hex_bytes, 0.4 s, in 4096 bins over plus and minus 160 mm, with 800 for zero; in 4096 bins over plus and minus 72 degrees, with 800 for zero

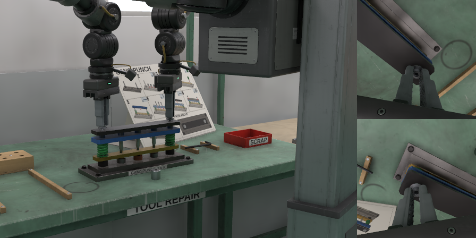R -23 281 1559, 0 100 0, -25 0 -97, 10. L -207 281 1423, 0 100 0, -41 0 -91, 12. Base. Camera 1293, 0 19 98, 100 -1 0

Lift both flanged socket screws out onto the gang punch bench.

8077FC7FC8017FE25CFEE8048077FE802809250FEE800800800
